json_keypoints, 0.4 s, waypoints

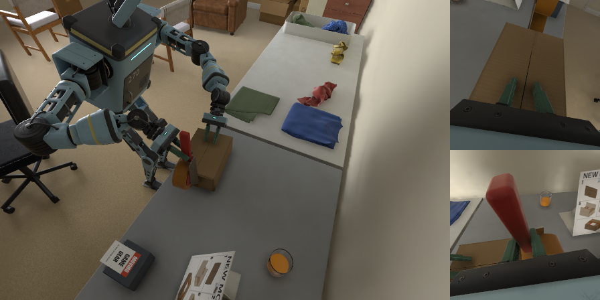R 568 -415 263, 87 -7 -49, -1 -99 13, 22. L 572 -202 120, 1 -73 -69, -100 -2 1, 34. Base. Camera 837 -845 905, -18 60 -78, 95 32 3
{"right": {"points": [463.6, -406.7, 321.5, 568.1, -394.1, 260.2, 567.8, -435.6, 265.5]}, "left": {"points": [570.7, -115.1, 202.1, 545.2, -202.8, 119.7, 599.3, -201.5, 119.4]}, "base": [0.0, 0.0, 0.000]}

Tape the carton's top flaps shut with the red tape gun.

{"right": {"points": [465.5, -369.2, 346.6, 569.9, -374.2, 286.8, 569.9, -393.6, 291.8]}, "left": {"points": [570.5, -115.3, 193.8, 544.0, -201.4, 110.0, 598.1, -200.3, 109.3]}, "base": [-0.1, 0.1, 0.000]}
